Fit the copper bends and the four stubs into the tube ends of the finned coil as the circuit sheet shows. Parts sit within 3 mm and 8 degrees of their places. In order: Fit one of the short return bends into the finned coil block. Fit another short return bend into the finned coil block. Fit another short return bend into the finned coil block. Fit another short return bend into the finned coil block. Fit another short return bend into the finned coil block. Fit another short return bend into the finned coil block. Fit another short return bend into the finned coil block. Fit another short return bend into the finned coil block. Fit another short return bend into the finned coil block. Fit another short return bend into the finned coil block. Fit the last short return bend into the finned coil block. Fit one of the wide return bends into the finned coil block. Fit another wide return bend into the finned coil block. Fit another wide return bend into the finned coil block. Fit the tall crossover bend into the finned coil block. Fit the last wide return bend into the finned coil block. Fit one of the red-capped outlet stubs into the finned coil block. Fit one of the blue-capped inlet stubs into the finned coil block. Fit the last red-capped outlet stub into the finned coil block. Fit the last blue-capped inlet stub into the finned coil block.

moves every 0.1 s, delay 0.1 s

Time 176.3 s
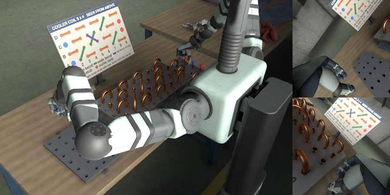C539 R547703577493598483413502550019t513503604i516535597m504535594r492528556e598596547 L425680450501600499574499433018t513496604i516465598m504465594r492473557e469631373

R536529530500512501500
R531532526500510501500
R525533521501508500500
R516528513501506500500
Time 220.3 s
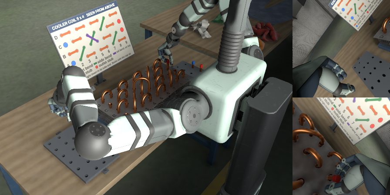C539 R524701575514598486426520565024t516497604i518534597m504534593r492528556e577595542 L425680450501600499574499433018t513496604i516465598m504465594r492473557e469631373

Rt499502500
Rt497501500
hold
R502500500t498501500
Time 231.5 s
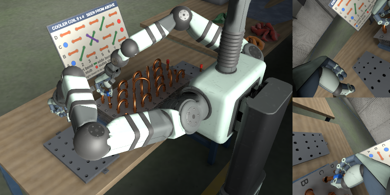C539 R457695497512599495408513536009t510515605i518535597m504538596r492528556e534615514 L425680450501600499574499433018t513496604i516465598m504465594r492473557e469631374

R502499500
hold
hold
hold
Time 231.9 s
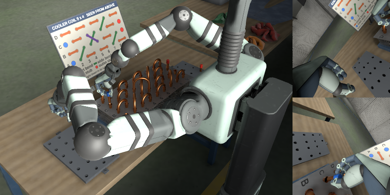C539 R457695497512599495408513536009t510515605i518535597m504538596r492528556e534616514 L425680450501600499574499433018t513496604i516465598m504465594r492473557e469631374

R503499501
R504499501
R503499501
hold
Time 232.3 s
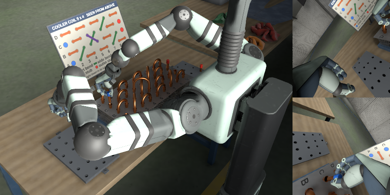C539 R457695497512599495408513536009t510515605i518535597m504538596r492528556e534615514 L425680450501600499574499433018t513496604i516465598m504465594r492473557e469631374

hold
R503503499500499502500
R504506499500499504500
R504506500
R502505500
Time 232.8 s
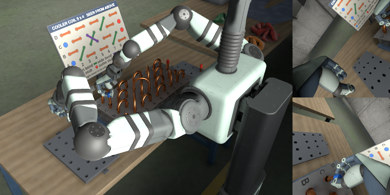C539 R458696497509599495407510536009t510515605i518535597m504538596r492528556e535615516 L425680450501600499574499433018t513496604i516465598m504465594r492473557e469631374

R502505500
R501506499
R502507500
R502507500
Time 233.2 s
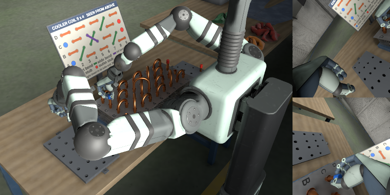C539 R458699497508600495407510536009t510515605i518535597m504538596r492528556e534617516 L425680450501600499574499433018t513496604i516465598m504465594r492473557e469631374

R501504501500500498500
R500501501499500497500
hold
R501499500499500499500
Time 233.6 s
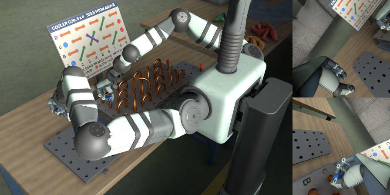C539 R457701497511599494407512535009t510515605i518535597m504538596r492528556e533618515 L425680450501600499574499433018t513496604i516465598m504465594r492473557e469631374

hold
hold
Rt502493500i499499501m500498500
Rt504485500i499498500
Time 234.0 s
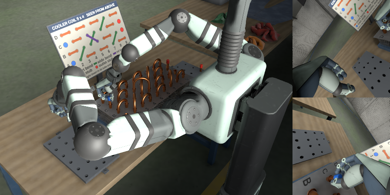C539 R457701497512599493407513535009t510515605i518535597m504538596r492528556e533619515 L425680450501600499574499433018t513496604i516465598m504465594r492473557e469631374

hold
Rt503487499
Rt499492499i500501500
Rt498496499
